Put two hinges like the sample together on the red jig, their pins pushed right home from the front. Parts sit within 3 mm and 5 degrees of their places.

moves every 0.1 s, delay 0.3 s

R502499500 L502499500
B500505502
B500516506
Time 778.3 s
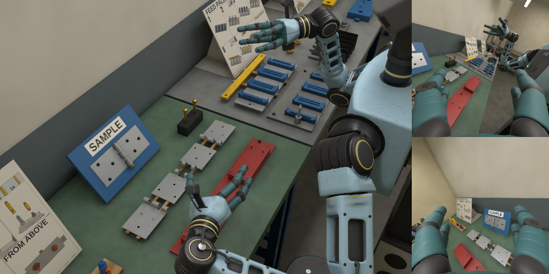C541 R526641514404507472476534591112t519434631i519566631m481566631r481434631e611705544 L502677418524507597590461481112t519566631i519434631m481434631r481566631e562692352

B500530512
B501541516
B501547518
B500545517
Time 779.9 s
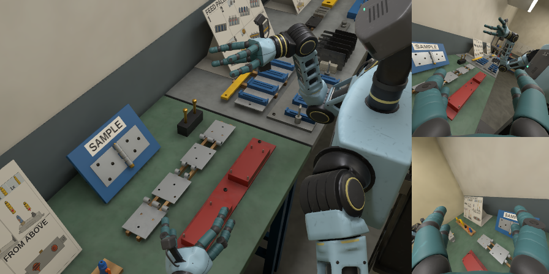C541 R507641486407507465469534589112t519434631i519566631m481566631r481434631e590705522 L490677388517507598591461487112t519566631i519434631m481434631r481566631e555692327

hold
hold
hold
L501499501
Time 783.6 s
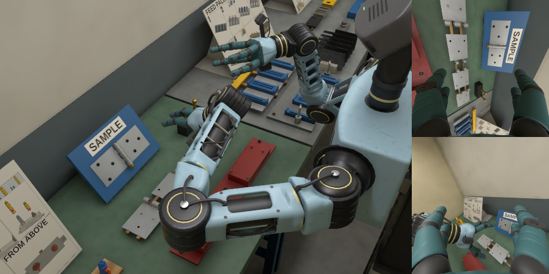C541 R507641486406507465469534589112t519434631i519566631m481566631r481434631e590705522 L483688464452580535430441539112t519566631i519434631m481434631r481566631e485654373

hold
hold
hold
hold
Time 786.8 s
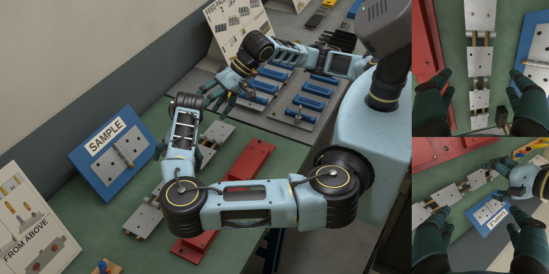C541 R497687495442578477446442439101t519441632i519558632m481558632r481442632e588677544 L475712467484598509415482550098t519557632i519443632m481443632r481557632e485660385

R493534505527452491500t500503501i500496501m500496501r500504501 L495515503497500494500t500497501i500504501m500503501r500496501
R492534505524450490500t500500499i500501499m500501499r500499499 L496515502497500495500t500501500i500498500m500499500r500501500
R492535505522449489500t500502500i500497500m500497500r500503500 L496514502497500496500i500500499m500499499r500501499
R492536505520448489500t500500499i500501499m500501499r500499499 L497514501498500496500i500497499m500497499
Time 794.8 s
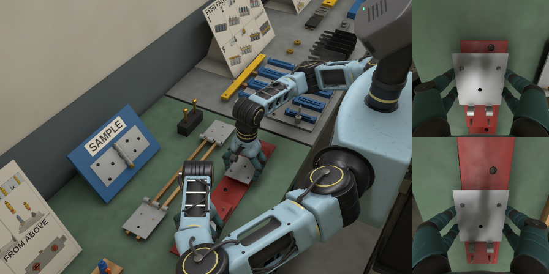C541 R525734482501600500413500550074t519456631i519546631m481546631r481456631e579686535 L490734424500600500414500551073t519544631i519455631m481455631r481544631e495664349

Rt500503500i500494500m500495500r500505500 L502500500t500497500i500505500m500506500r500495500
Rt500499500i500499500m500499500r500499500 Lt500499500i500501500m500501500r500501500
Rt500498500i500502500m500502500r500498500 Lt500502500i500498500m500498500r500502500
Rt500496500i500504500m500504500r500496500 L501499500t500504500i500496500m500496500r500504500
Rt500494500i500505500m500506500r500495500 Lt500506500i500494500m500494500r500505500
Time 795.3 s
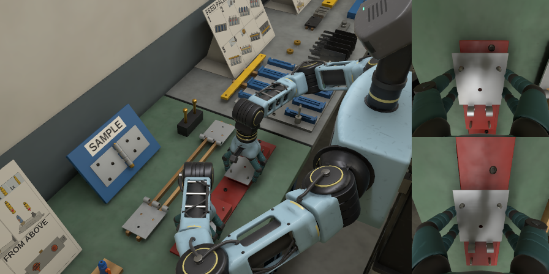C541 R524735482500600500413500550076t519455631i519547631m481546631r481454631e579686534 L490735424500600500414500551075t519545631i519454631m481454631r481546631e495665349

Ri500505500 Lt500505500i500496500m500496500
R501500500i500502500m500502500 Li500498500
Lt500501500
R501491502 L501492500
R500474504 L500477501
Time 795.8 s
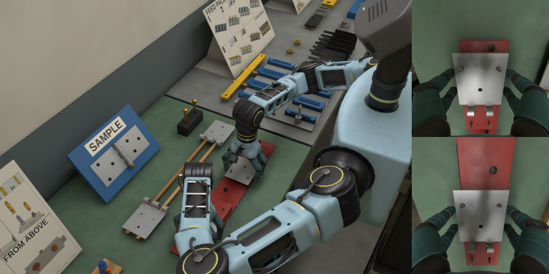C541 R524735482500600500413500550087t519449631i519552631m481552631r481450631e579686534 L490735424500600500414500551086t519551631i519449631m481449631r481551631e495665349

R495466515t500499500i500501500m500501500r500498500 L492468504t500501500i500499500m500499500r500501500
R488469533500501501500 L479469510
R482481550t500498500i500502500m500502500r500498500 L465478516t500502500i500498500m500498500r500502500
R477490560 L454488521
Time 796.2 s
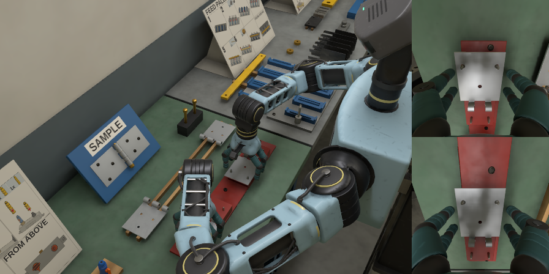C541 R524730482500600500413500550087t519448631i519552631m481552631r481449631e579685535 L490731424500600501414500551087t519552631i519449631m481449631r481551631e495664348

R475497564t500498500i500502500m500502500r500498500 L449494523500499500500t500502500i500497500m500497500r500503500e485499531
R475499566 L447497523e485498534
R476499565t500498500i500502500m500502500r500497500 L447499522t500502500m500498500r500503500
R477500563500501501500 L450501521
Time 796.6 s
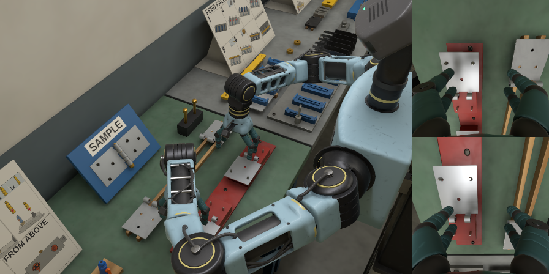C541 R517724501500600499414500550091t519446631i519553631m481553631r481447631e582679540 L476724430501600500414501551091t519554631i519447631m481447631r481553631e491662356

R480505556i500502500m500502500 L457507518i500498500m500498500
R485515543t500499500 L469515513t500501500
R491518527 L481518508
R496514513
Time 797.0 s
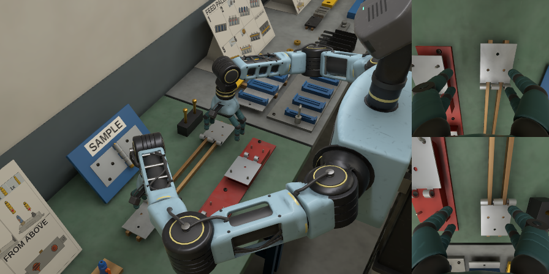C541 R510724520500600499414501551094t519445631i519555631m481555631r481445631e583676542 L460724437501600500414501551094t519555631i519445631m481445631r481555631e488662364

L498506500
hold
hold
hold
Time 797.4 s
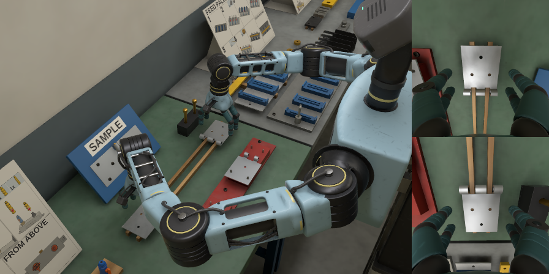C541 R506729529500600499414500551096t519444631i519556631m481556631r481444631e583676542 L453729440501600500414501551096t519556631i519444631m481444631r481556631e487664371

R500512500t500504500i500496500m500496500r500504500 L500512500t500496500i500504500m500504500r500496500
R499523500501499500500t500503501i500495501m500496501r500504501 L500524500499500500500t500495500
R499529499t500504500i500496500m500496500r500503500e497507495 L500529500i500504500m500504500r500496500
R500525499i500496500m500496500r500503500 L501525500m500503500r500497500
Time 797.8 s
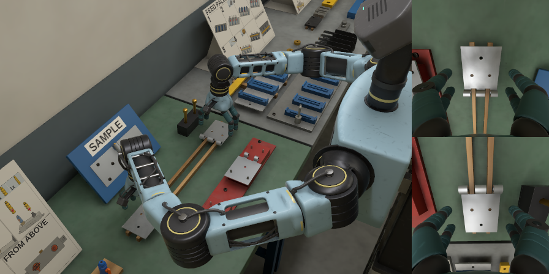C541 R506730529499600499414500551095t519445631i519555631m481556631r481445631e583677542 L453730440500600500414500551095t519555631i519444631m481445631r481555631e487665371

R501515500t500506501i500491501m500491501r500509501 L501515500t500494501i500509501m500510501r500491501
R502507500t500504500i500496500m500497500r500508500 Lt500495500i500504500m500505500r500496500
Rt500504499i500497499m500497499r500502499 Lt500496500i500503500m500504500r500497500
Rt500502499i500498499m500498499r500496499 L501500500t500497499i500502499m500498499r500497499
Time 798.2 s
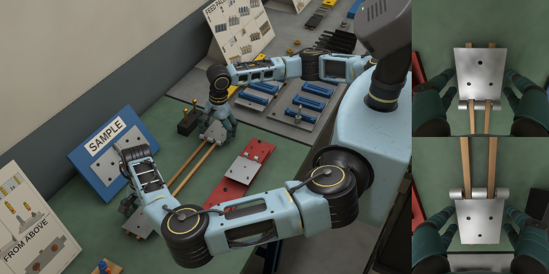C541 R506738529500600500414500551086t519449631i519551632m481551632r481449632e582679540 L453738440501600499414501551087t519551631i519448631m481449631r481551631e487668373

Rt500504499i500497499m500497499 L501500500t500501500i500503500
Rt500502500i500498500m500498500r500502500 Li500503500
Rt500506500i500492500m500492500r500511500 Lt500496500i500504500m500506500r500496500
Rt500511500i500484500m500485500r500518500 Lt500490500i500511500m500514500r500489500
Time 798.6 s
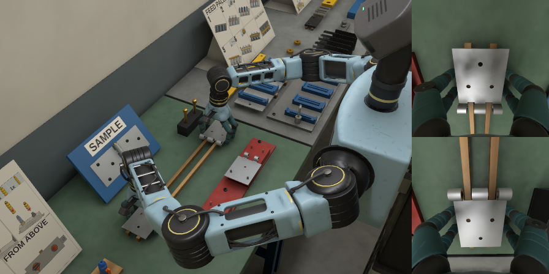C541 R506739530499600500414499551077t519453631i519546631m481547631r481451631e582679540 L453739440500600500414500551077t519546631i519453631m481452631r481546631e487668373

Rt500512500i500482499m500483499r500518499 Lt500487500i500518500m500520500r500482500
R501498499t500510500i500484500m500485500r500514500 L501497500m500517500
R501494499t500508500i500487500m500488500r500511500 L501488500t500491500i500515500m500515500r500486500
R501488499t500506500i500490500m500491500r500508500 L502476500500499501500t500492500i500512500m500513500r500488500
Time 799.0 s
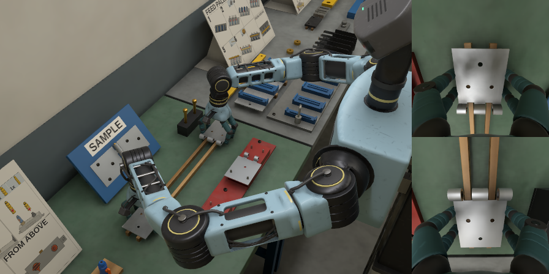C541 R506740530499600500414499551073t519456631i519545631m481545631r481455631e582679540 L453740440500600499414501551073t519544631i519455631m481455631r481544631e487669373

R501481500t500505500i500492500m500492500r500506500 L504464500500494501500t500493500i500511500m500512500r500489500
R502476500m500493500 L509456500500487500500m500511500
R502471499i500493500m500494500r500506500 L517461502500472500500i500510500r500490500e499485493
R503470498 L525472503500457500500
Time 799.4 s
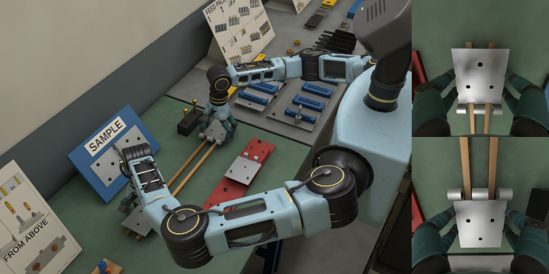C541 R506738529499600500414499551073t519455631i519545631m481545631r481455631e582679540 L453735440500600499413500550073t519544631i519455631m481455631r481544631e487667373

R508471494i500492500 L530484504500447500500i500511500
R515474489 L533492504500443499500
R522481483 L534497504500441499500
R528488479 L534498503500441499500
